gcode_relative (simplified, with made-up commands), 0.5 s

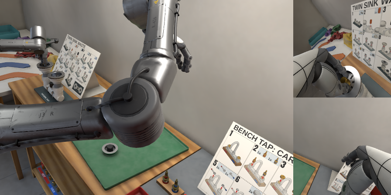R 668 -140 489, 0 0 -100, 100 0 0, 104, tips 9 -10 133, 25 112 135, 7 113 135, -11 113 131. L 405 747 191, 1 0 -100, -2 -100 0, 13, tips 16 -33 134, 26 -61 136, 7 -64 135, -11 -43 71. Base. Camera 239 -785 843, 42 75 -51, 88 -46 5

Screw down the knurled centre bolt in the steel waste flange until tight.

T1 G91 G1 X-0.3 Y-0.1 Z0.2
T2 G91 G1 X-0.8 Y-0.1 Z-0.6 A-0.1 B-0.1 C-40.1 S0.0
T2 M100 (thumb) 0.4 -7.3 -2.3
T2 M100 (index) -0.6 3.5 -1.2
T2 M100 (middle) -1.0 4.1 -1.3
T2 M100 (ring) 0.0 -0.1 -4.4
